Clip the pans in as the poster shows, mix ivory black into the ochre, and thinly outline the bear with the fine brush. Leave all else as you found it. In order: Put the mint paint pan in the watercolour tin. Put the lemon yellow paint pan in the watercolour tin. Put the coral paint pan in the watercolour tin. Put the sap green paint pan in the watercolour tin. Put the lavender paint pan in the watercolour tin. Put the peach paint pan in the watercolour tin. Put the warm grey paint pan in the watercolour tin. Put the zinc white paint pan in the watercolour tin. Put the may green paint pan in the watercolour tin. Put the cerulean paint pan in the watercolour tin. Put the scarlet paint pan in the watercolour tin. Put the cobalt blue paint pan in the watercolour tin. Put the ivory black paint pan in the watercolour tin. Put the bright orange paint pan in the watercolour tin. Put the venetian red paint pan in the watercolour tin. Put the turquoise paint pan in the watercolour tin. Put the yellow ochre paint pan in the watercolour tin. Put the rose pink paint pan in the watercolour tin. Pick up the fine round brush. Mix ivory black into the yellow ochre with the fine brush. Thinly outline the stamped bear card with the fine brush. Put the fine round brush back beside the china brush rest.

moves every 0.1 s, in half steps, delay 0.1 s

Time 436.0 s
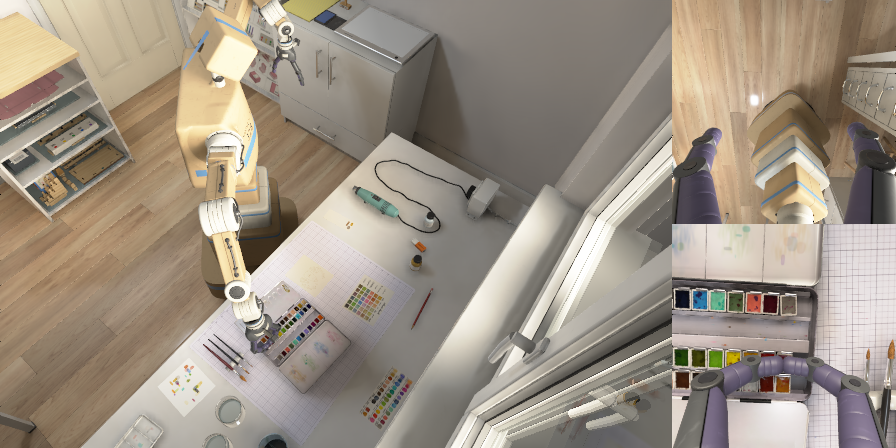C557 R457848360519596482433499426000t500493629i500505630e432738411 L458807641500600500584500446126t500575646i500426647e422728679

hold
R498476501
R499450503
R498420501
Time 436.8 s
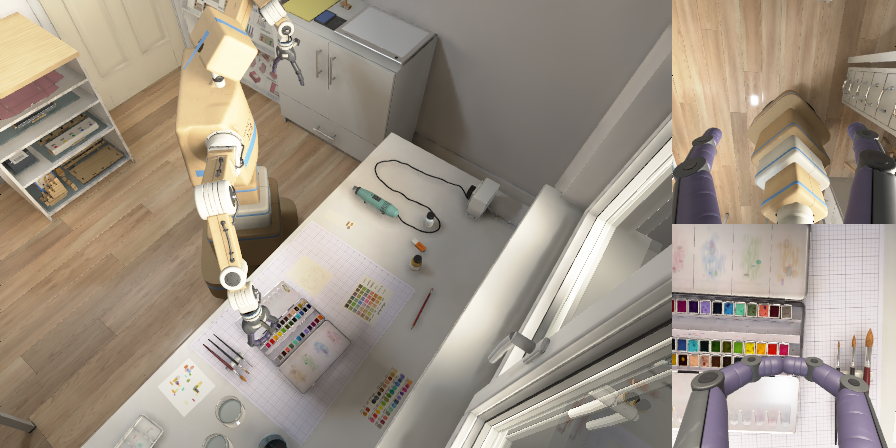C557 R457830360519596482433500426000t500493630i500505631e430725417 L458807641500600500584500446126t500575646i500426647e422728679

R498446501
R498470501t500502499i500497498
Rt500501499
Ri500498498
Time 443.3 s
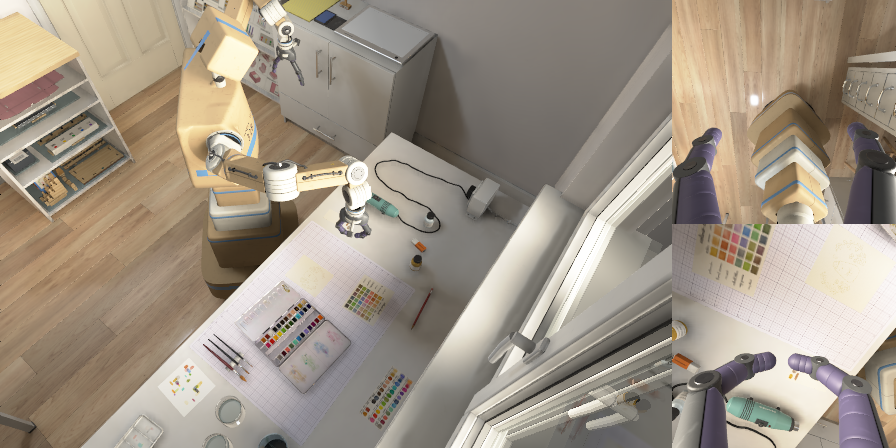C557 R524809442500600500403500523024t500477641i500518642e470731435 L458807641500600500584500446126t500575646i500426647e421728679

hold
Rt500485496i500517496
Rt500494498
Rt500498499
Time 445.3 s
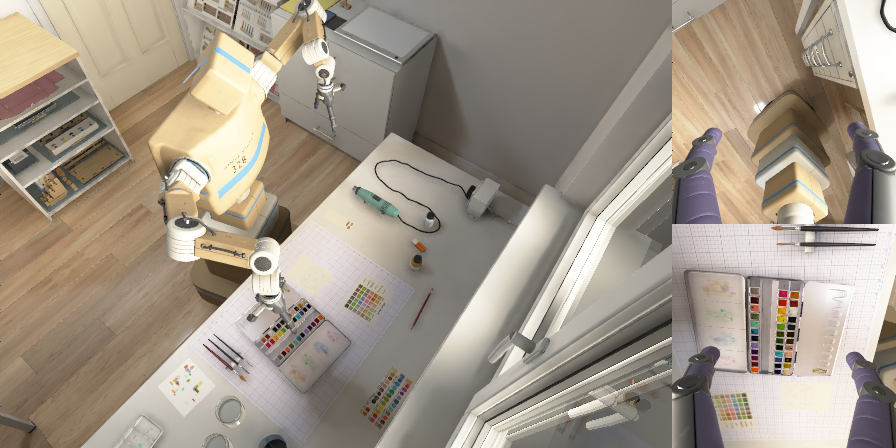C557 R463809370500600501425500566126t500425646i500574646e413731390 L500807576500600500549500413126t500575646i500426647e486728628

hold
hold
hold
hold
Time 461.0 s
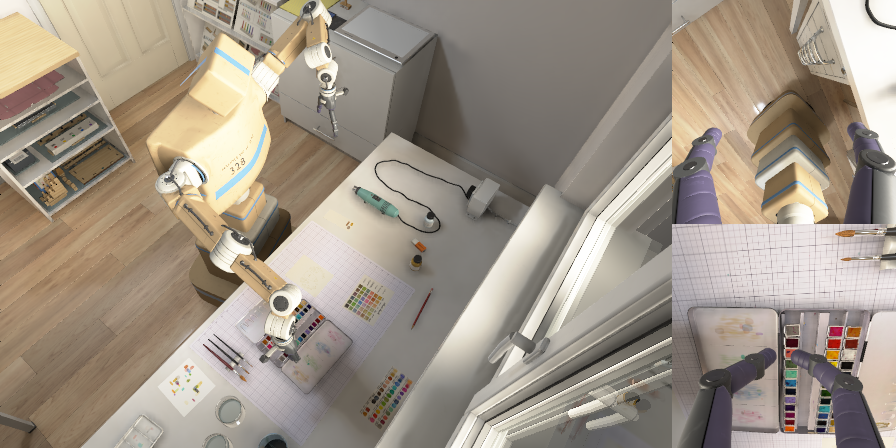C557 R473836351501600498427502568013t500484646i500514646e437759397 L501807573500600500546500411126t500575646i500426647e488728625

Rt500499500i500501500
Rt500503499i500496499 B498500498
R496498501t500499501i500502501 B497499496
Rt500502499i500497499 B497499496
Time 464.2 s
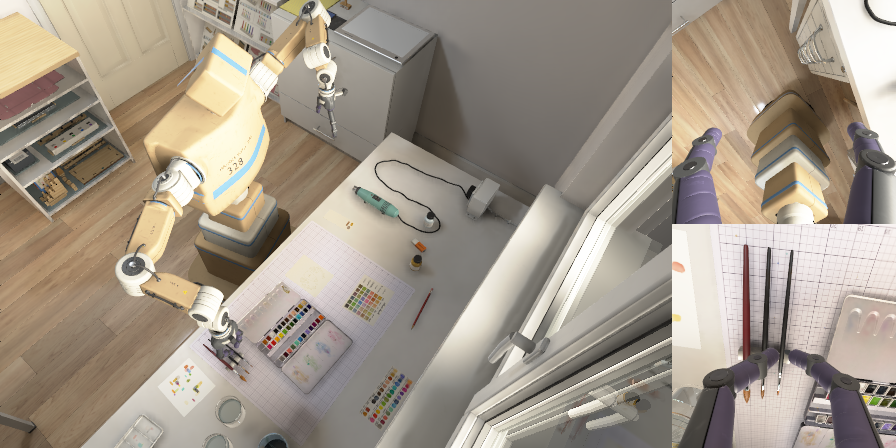C557 R431841355507600495558501582009t500487646i500512646e379758378 L500807572500600500546500411126t500575646i500426647e488728624

hold
hold
hold
R503506501500514500500
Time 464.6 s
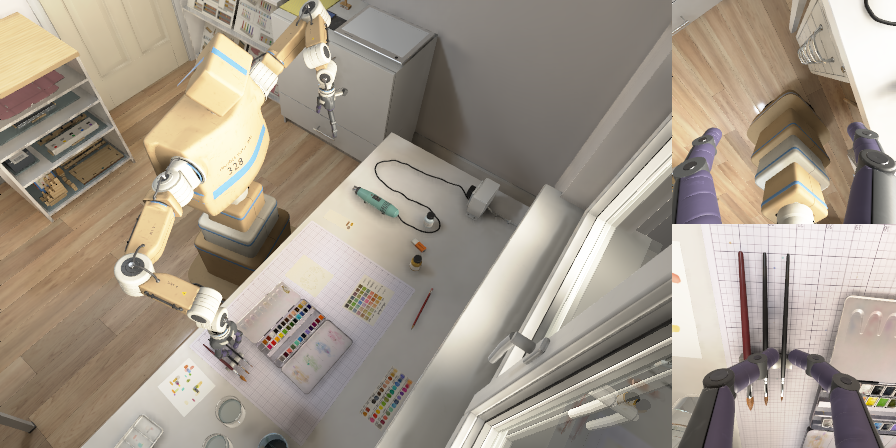C557 R430842355506600495561500579009t500487646i500512646e378759378 L500807572500600500546500411126t500575646i500426647e488728624

R504514500500524500500
R504516500500520500500
R501512502
R501508504
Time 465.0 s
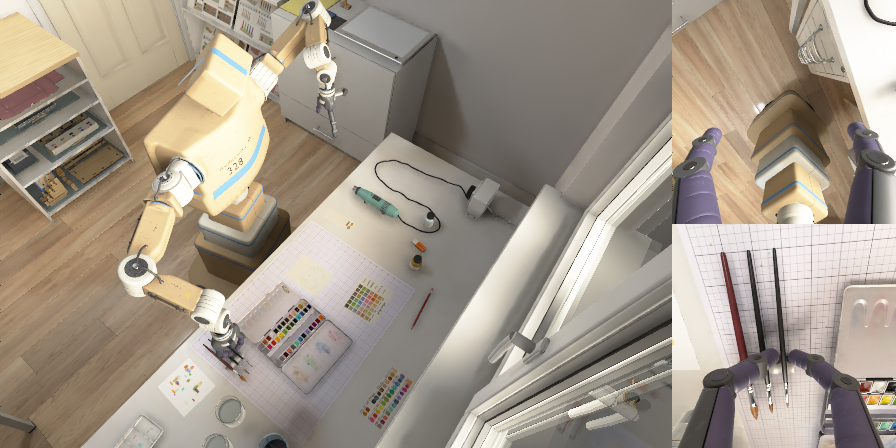C557 R431845355506600495570500572009t500487646i500512646e380759378 L500807572500600500546500411126t500575646i500426647e488728624

R503504507
R503504507
R501502504
R499500503
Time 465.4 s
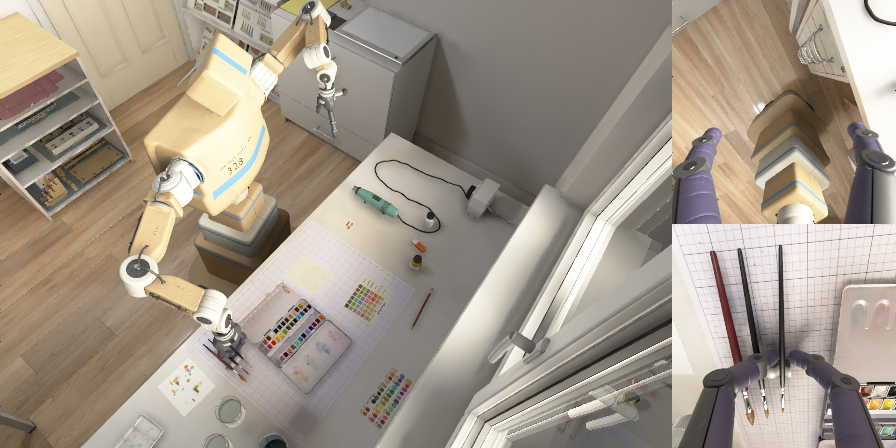C557 R431846356506600495570500572009t500487646i500512646e380760378 L500807572500600500546500411126t500575646i500426647e488728624

hold
hold
R498498501t500504500i500497500
Rt500505500i500496500
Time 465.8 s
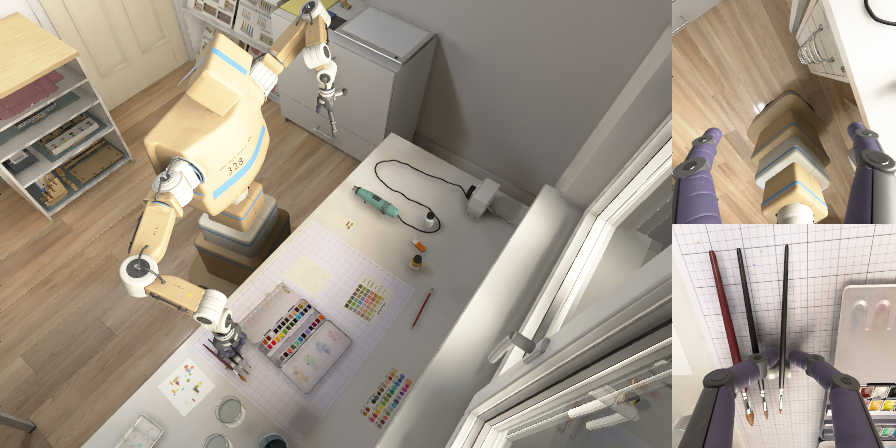C557 R431847356506600494570500572009t500487646i500512646e380760378 L500807572500600500546500411126t500575646i500426647e488728624

Rt500505500i500495500
Rt500501500i500498500
Rt500504498i500495498
Rt500507496i500491495
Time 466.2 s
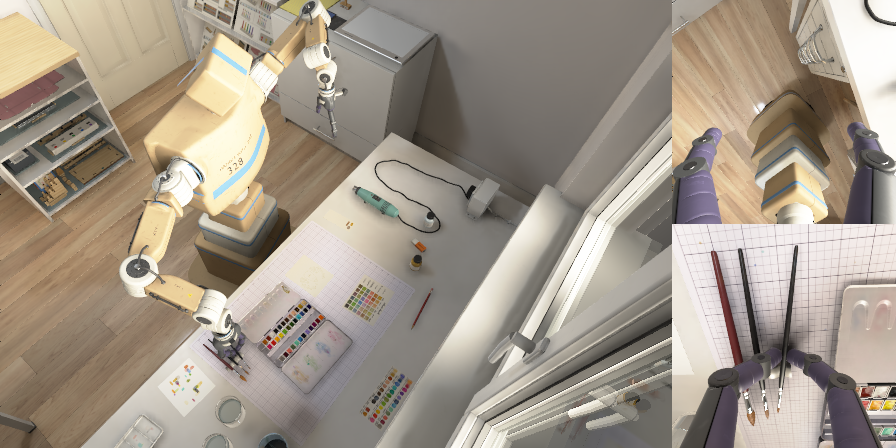C557 R431846356506600494570500572003t500490646i500510647e380760378 L500807572500600500546500411126t500575646i500426647e488728624

hold
R498488501t500507497i500490496
R498474501
R499462503
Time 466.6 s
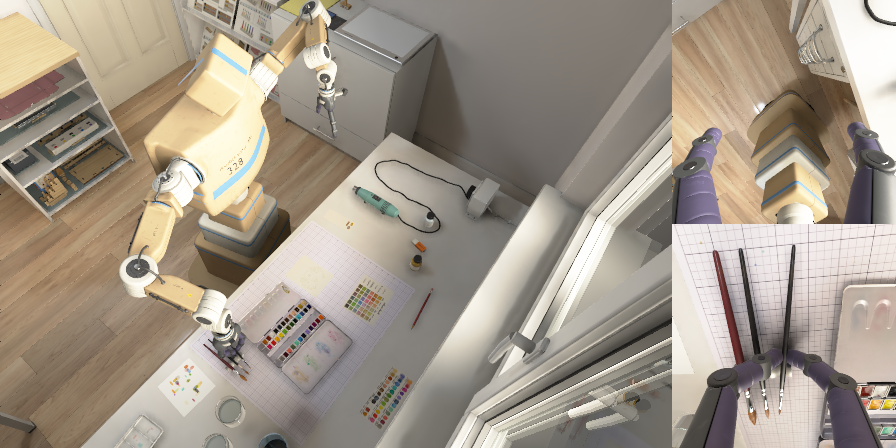C557 R431845356506600494570500572002t500491645i500509646e380760378 L500807572500600500546500411126t500575646i500426647e488728624

R499458503
R499470503
R499486503
hold
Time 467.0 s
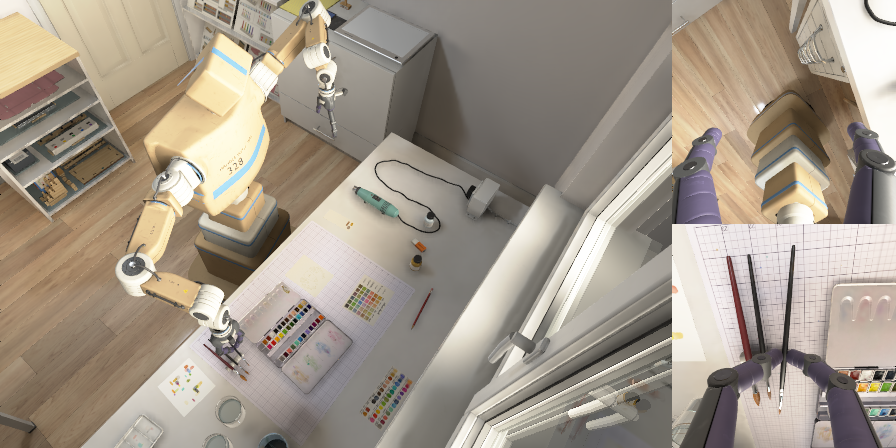C557 R431839356506600494570500572002t500491646i500509646e379758378 L500807572500600500546500411126t500575646i500426647e488728624

hold
R499480498494492502500
R499462496491482506500e509482501
R499454487488472509500e513472501
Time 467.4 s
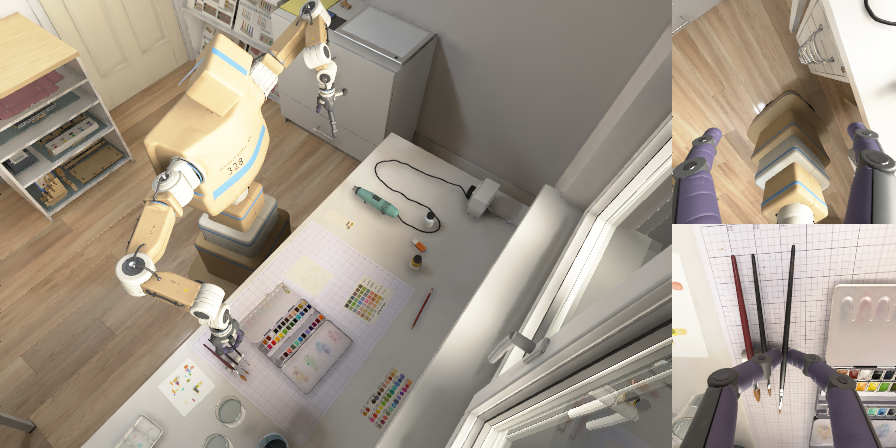C557 R431837355505600492567502574002t500491646i500509646e379758378 L500807572500600500546500411126t500575646i500426647e488728624

R501458480487468510500e520464503
R498466473486466512500e520468503
R498470468486466512500e525470503
R497476467484464515500
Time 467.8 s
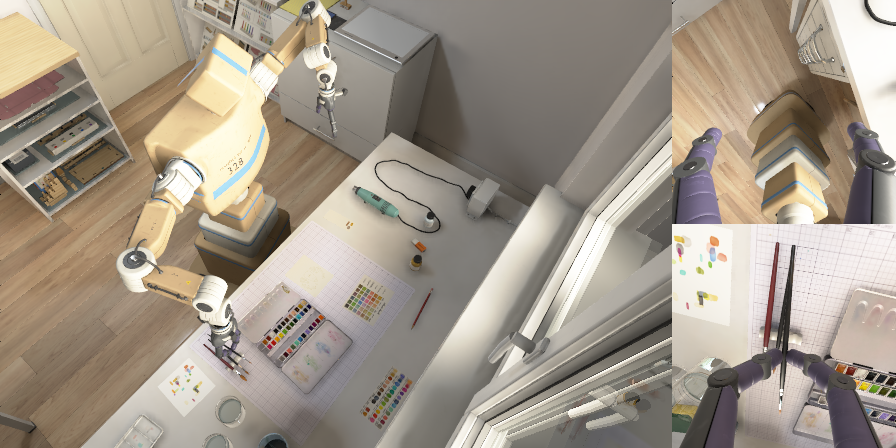C557 R431830351501599484548513586002t500491646i500509646e382752379 L500807572500600500546500411126t500575646i500426647e488728624

R499478464484464515500
R497482465487466516500
R496482463487466516500
R498484462488466518500
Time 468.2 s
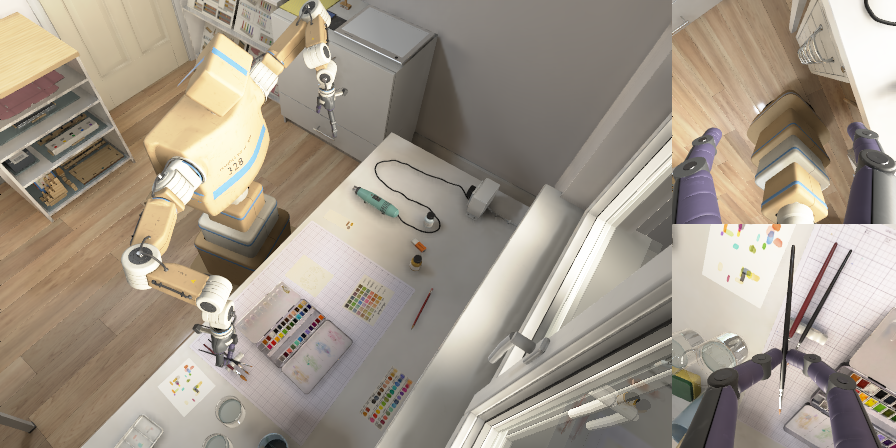C557 R431826343495597475523526594002t500491646i500509646e386748379 L500807572500600500546500411126t500575646i500426647e488728624

R498484462488466518500
R499482464488466518500
R499482464488468518500
R498482462488468520500
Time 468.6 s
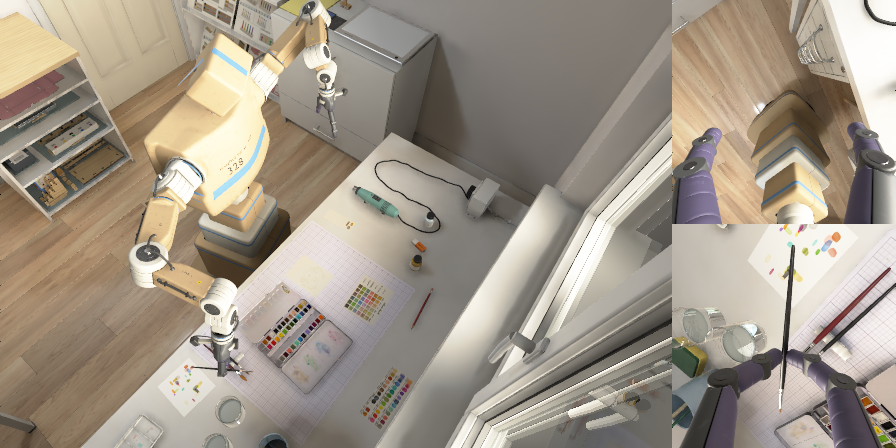C557 R430823334491593465496534594002t500491646i500509646e390747380 L500807572500600500546500411126t500575646i500426647e488728624

R499484464489468522500
R496484463489468522500
R496482463489468522500
R497482465489470522500
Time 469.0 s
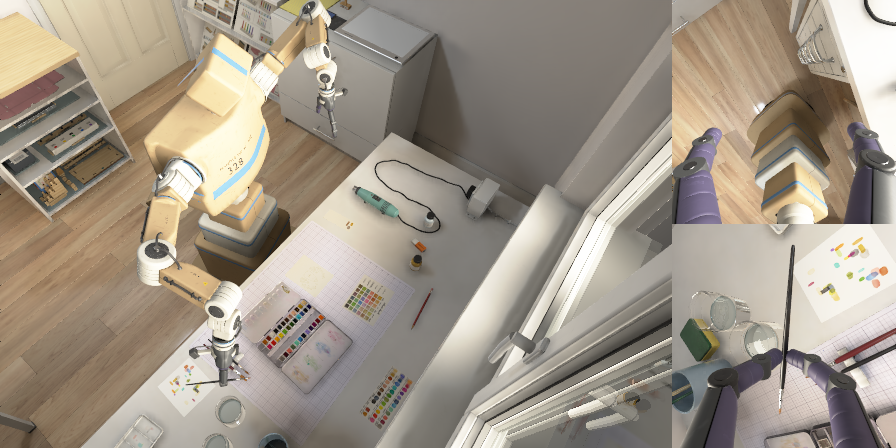C557 R430820326486589457470538588002t500491646i500509646e395745380 L500807572500600500546500411126t500575646i500426647e488728624

R498482462490470523500
R498484462491470525500
R499482464491470525500e527508502
R499482464491470527500e525512503
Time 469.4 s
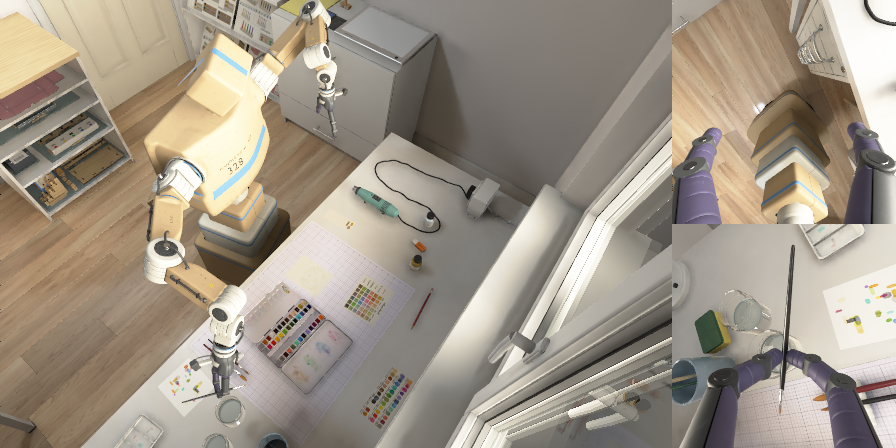C557 R430817317481583448446536576002t500491646i500509646e400744381 L500807572500600500546500411126t500575646i500426647e488728624

R496484463493472526500e525514503
R496484463493474526500e525516503
R497482465493474526500e525514503
R499482464492474529500e526518505
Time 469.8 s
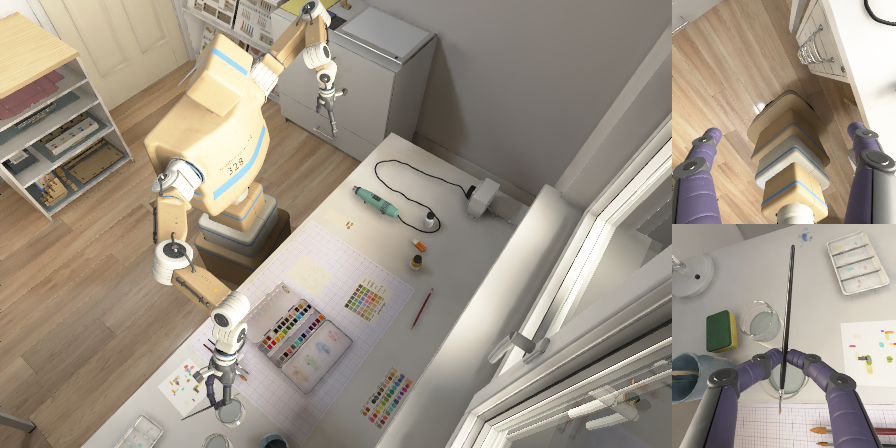C557 R429814309477577440426526562002t500491646i500509646e404747382 L500807572500600500546500411126t500575646i500426647e488728624

R498482462493474531500e526520507
R498484462495474530500e528522506
R497482465495476530500e526522507
R496486469495478526500
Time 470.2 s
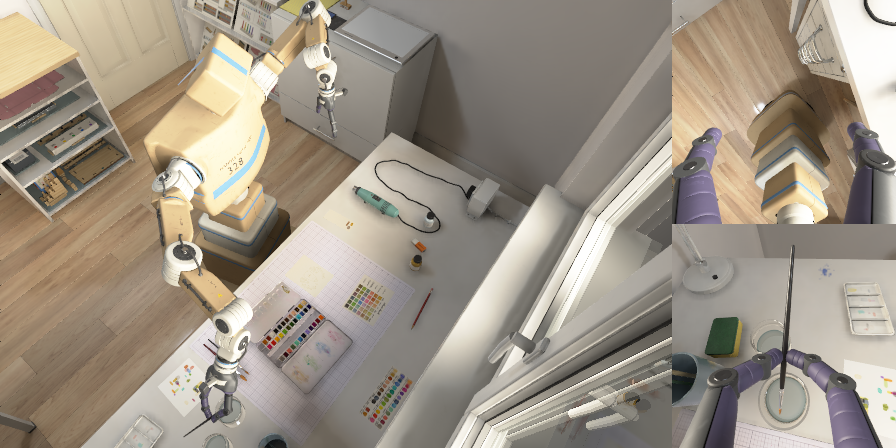C557 R429811301473569433412511546002t500491646i500509646e409750382 L500807572500600500546500411126t500575646i500426647e488728624

R497486477496484521500
R497492488496490512500
hold
hold
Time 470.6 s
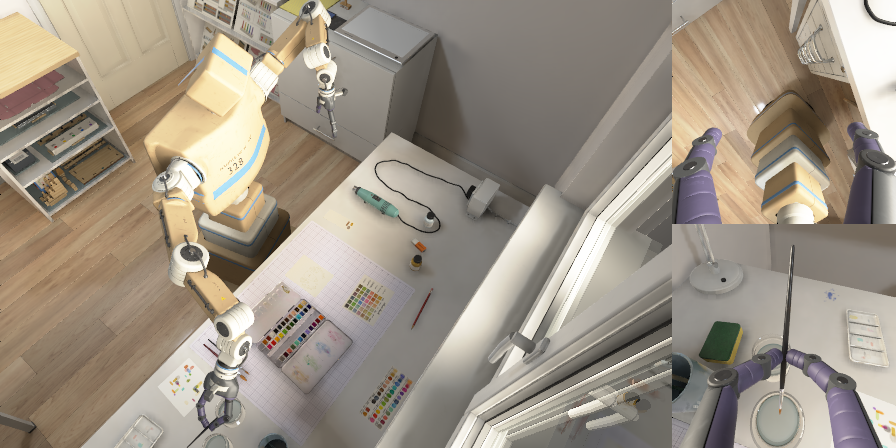C557 R429810296471564429407500537002t500491646i500509646e412753383 L500807572500600500546500411126t500575646i500426647e488728624

hold
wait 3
R498496505
hold
R497496503
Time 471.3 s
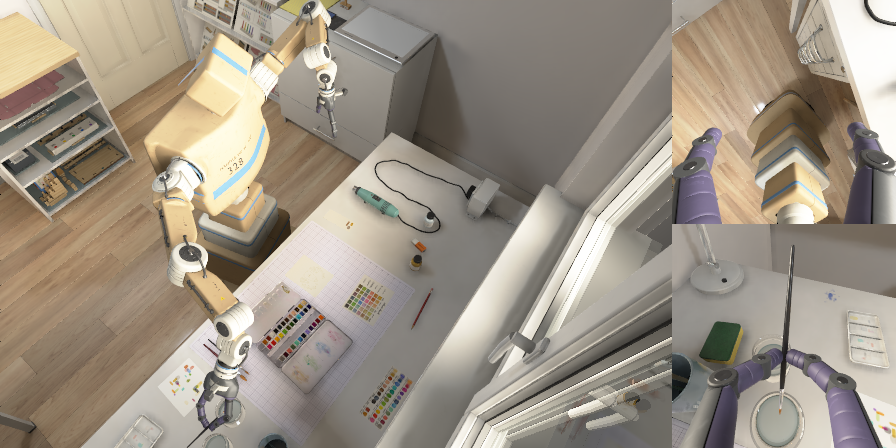C557 R429810296471564429407500537002t500491646i500509646e412753383 L500807572500600500546500411126t500575646i500426647e488728624

hold
R497496503
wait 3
R500520504t500506498i500489495
R501544508
R506554519
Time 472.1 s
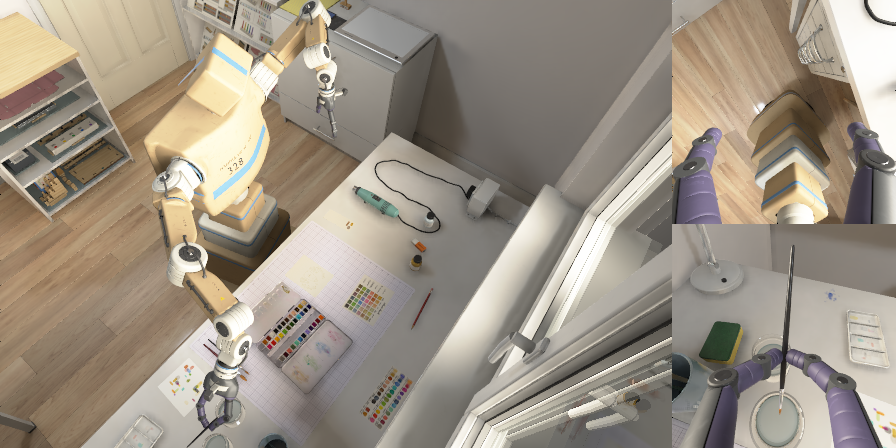C557 R429811297472564429407500537002t500491646i500509646e412753383 L500807572500600500546500411126t500575646i500426647e488728624

R509550529
R508542531
R507534527
R503518518
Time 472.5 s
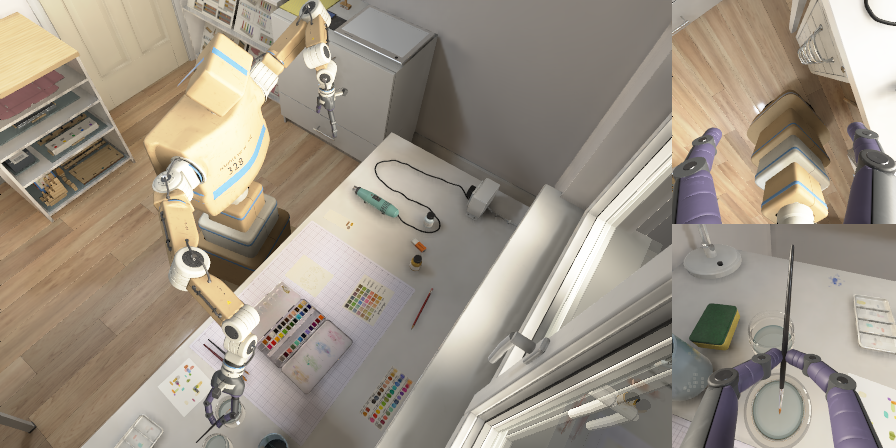C557 R431823301471564429407500537002t500491646i500509646e412759383 L500807572500600500546500411126t500575646i500426647e488728624

hold
hold
hold
hold
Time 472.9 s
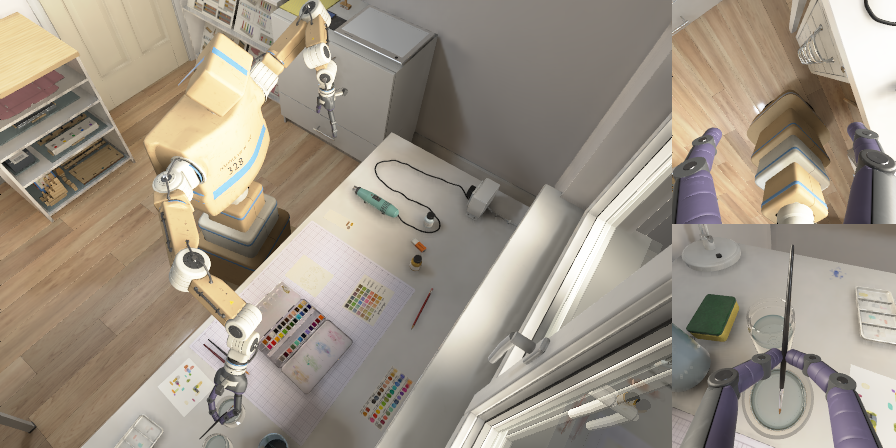C557 R431825303472564429407500537002t500491646i500509646e412759383 L500807572500600500546500411126t500575646i500426647e488728624

R494478491
R489460478
R486444469
R488438475
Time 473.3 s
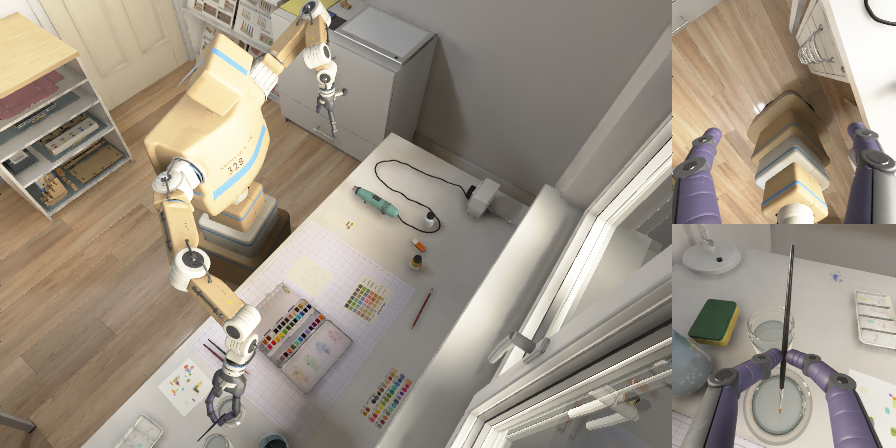C557 R431821300472564429407500537002t500491646i500509646e412758383 L500807572500600500546500411126t500575646i500426647e488728624

R506444509504494499500
R526460550508488499500
R541478581511484500500
R549496595513482499500
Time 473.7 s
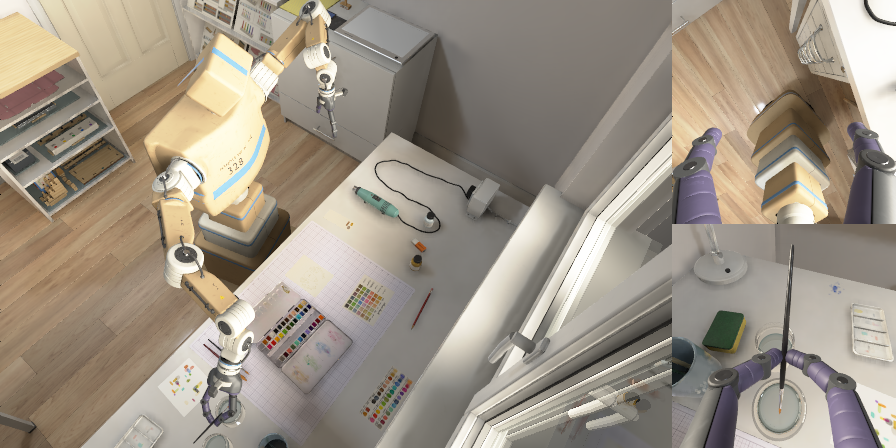C557 R432811301475567430406500533002t500491646i500509646e409751382 L500807572500600500546500411126t500575646i500426647e488728624

R555506601513480499500
R553508600513480499500e509476507
R553508601513478499500e516464513
R551508600513478499500e519466514
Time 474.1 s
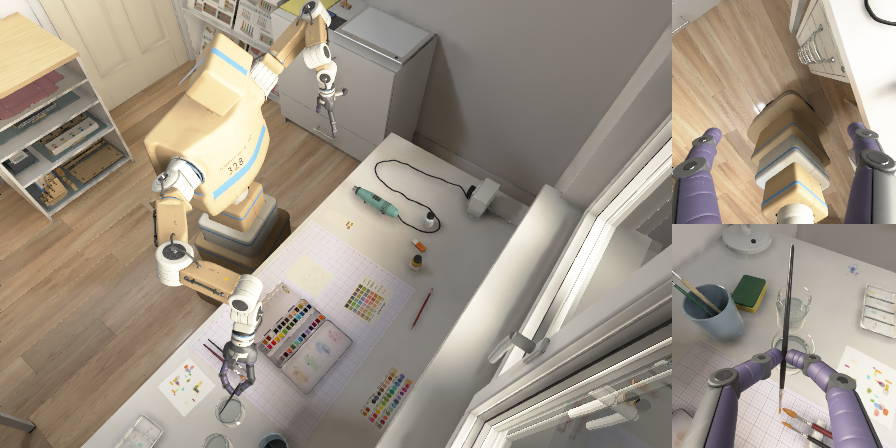C557 R443812321485572432402498519002t500491646i500509646e406747382 L500807572500600500546500411126t500575646i500426647e488728624

R552508602513478499500e524470516
R551510600513478499500e531474518
R551516600512478497500e534474521
R549526595510478498500e535486518
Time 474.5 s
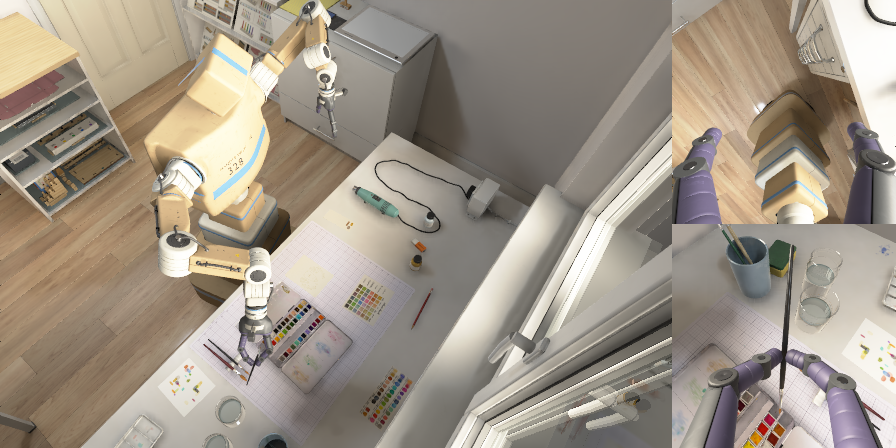C557 R454814341496577436400498503002t500491646i500509646e409740385 L500807572500600500546500411126t500575646i500426647e488728624

R535548572508480499500e530508510
R524570549508482499500
R509568522506490498500
R502554510504494499500
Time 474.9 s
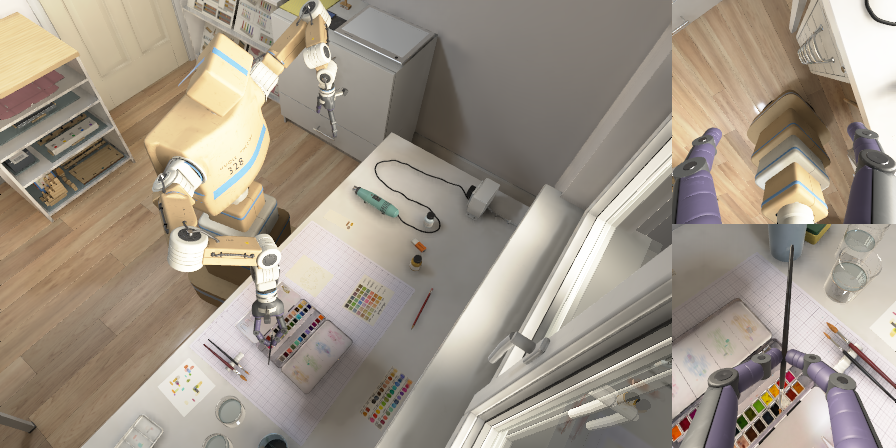C557 R463824356506580440401499489002t500491646i500509646e415741387 L500807573500600500546500411126t500575646i500426647e488728624

R497526503
hold
R498498501501498497500
hold
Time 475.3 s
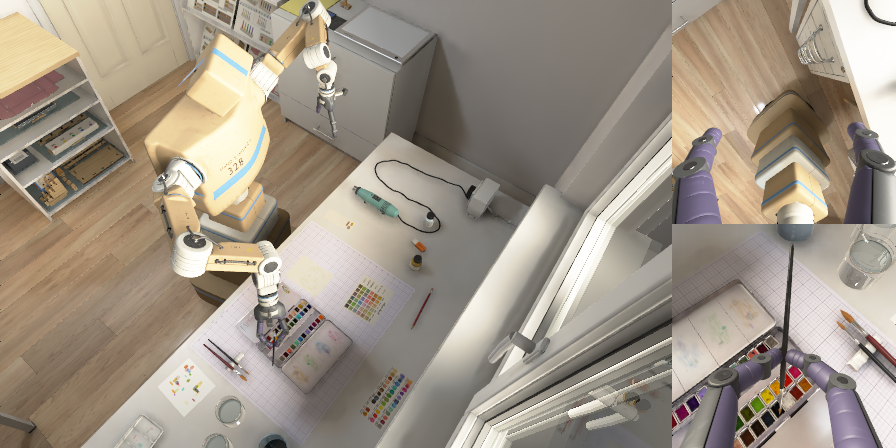C557 R463831357508581442401500487002t500491646i500509646e416745386 L500807572500600500546500411126t500575646i500426647e488728624

hold
hold
hold
R497498499
hold
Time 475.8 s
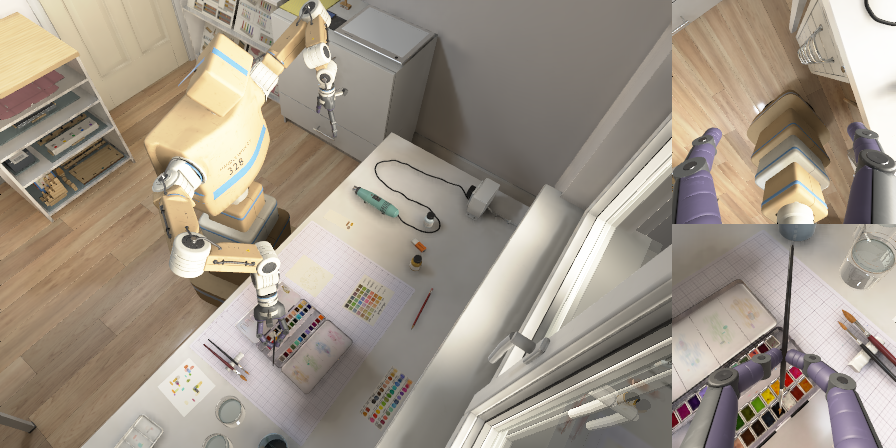C557 R463831357509581442401501486002t500491646i500509646e415745386 L500807572500600500546500411126t500575646i500426647e488728624

Ri500490496
hold
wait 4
R499506503
R500512504
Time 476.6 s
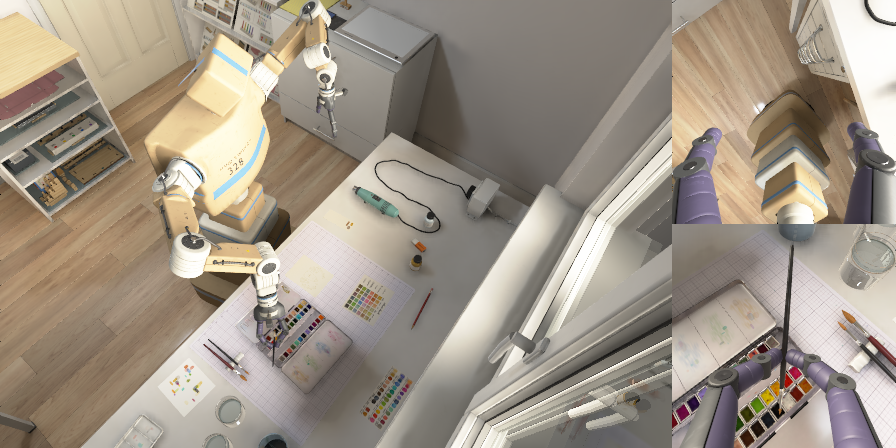C557 R463832357509581442401501486002t500491646i500509646e415745386 L500807572500600500546500411126t500575646i500426647e488728624

R499512503
R500506500
R499504498
R499502496
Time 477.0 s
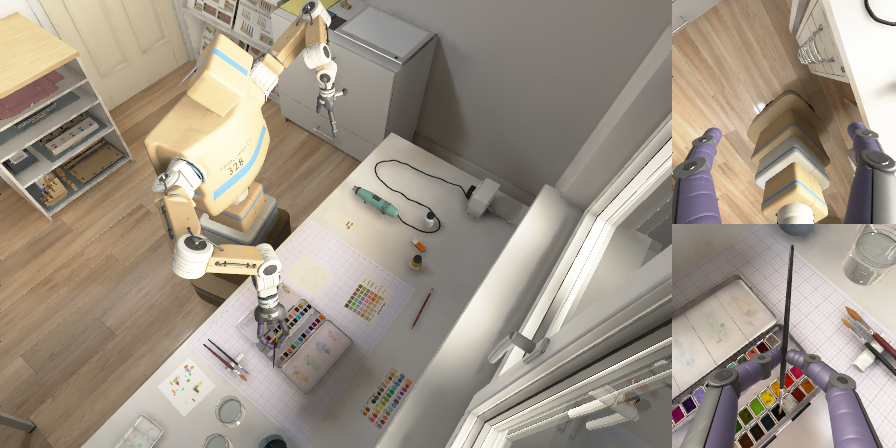C557 R464834357509581442401501486002t500491646i500509646e416746386 L500807572500600500546500411126t500575646i500426647e488728624

hold
hold
hold
R496496500
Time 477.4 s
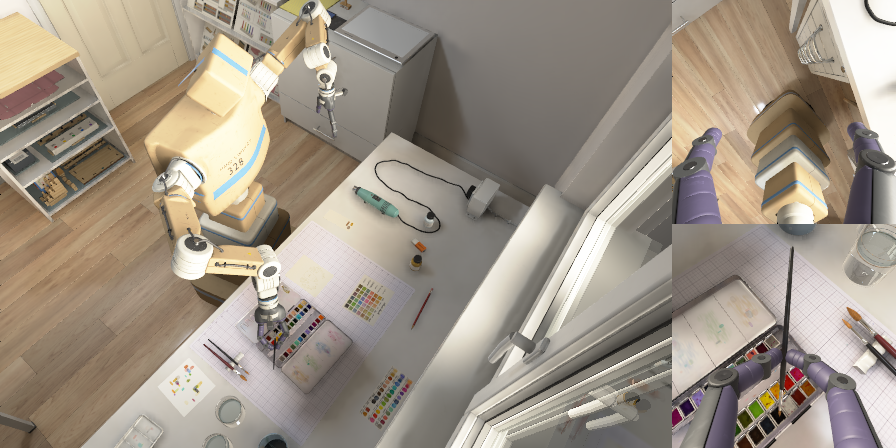C557 R464835356509581442401501486002t500491646i500509646e416747386 L500807572500600500546500411126t500575646i500426647e488728624

R495496498
R501496497
R506498500
R505498507
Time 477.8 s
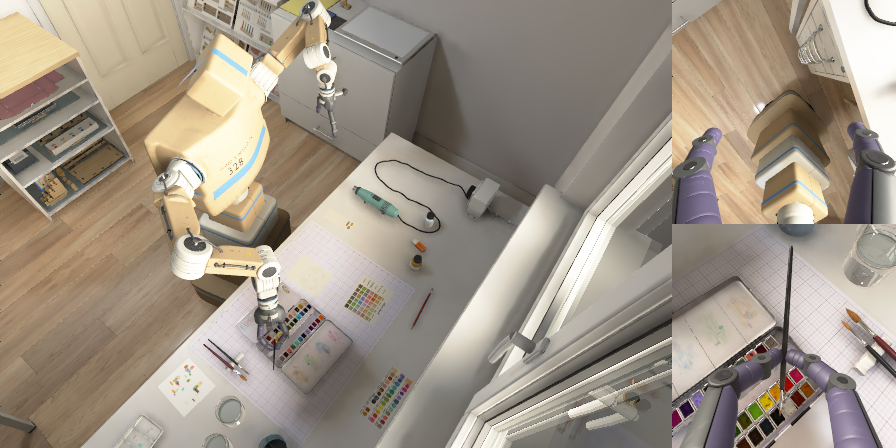C557 R464835356509581442401501486002t500491646i500509646e415747386 L500807572500600500546500411126t500575646i500426647e488728624

R498496512
R491496510
R488498503
R490498496
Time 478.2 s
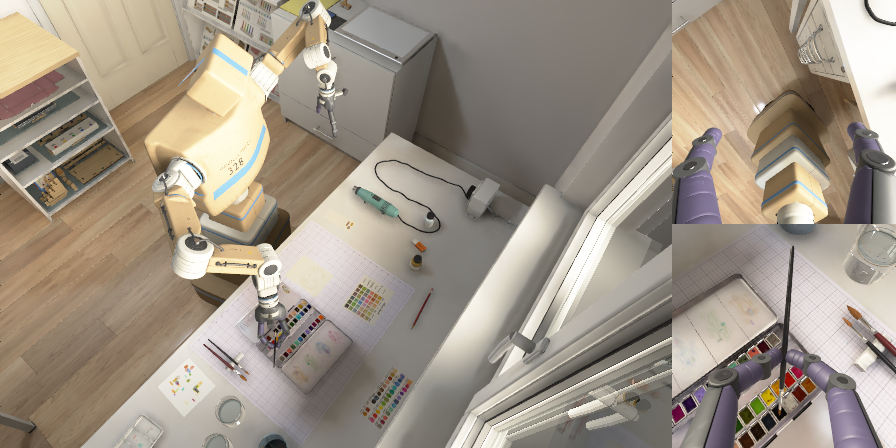C557 R463835357509581442401501486002t500491646i500509646e416747386 L500807572500600500546500411126t500575646i500426647e488728624

R496498491
R506498493
R510498498
R507496506
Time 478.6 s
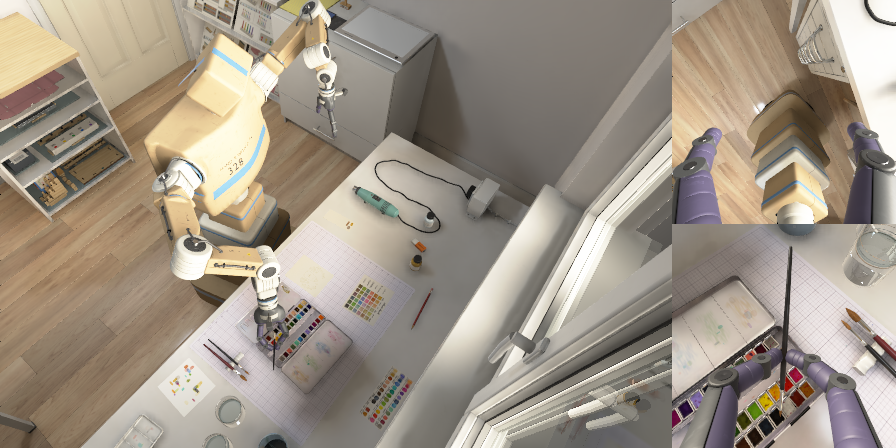C557 R464835356509581442401501486002t500491646i500509646e415747386 L500807572500600500546500411126t500575646i500426647e488728624

R498496512
R491496510
R486496503
R490498496
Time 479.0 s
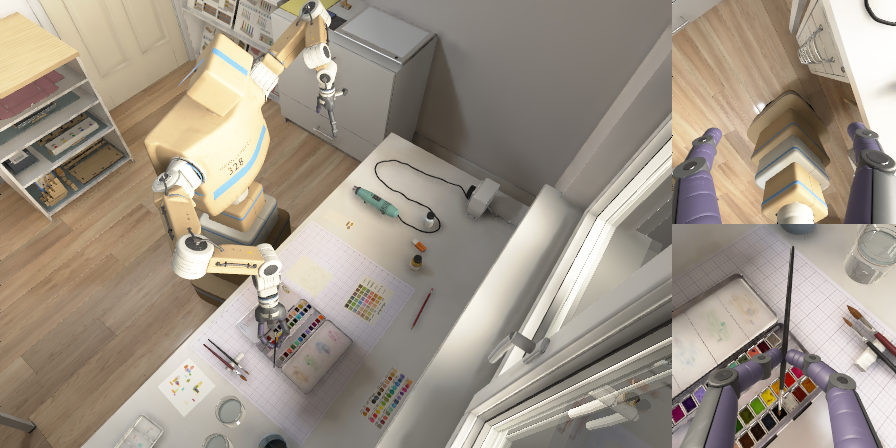C557 R464835357509581442401501486002t500491646i500509646e416747386 L500807572500600500546500411126t500575646i500426647e488728624

R498498490
R506498493
R510498498
R507496506
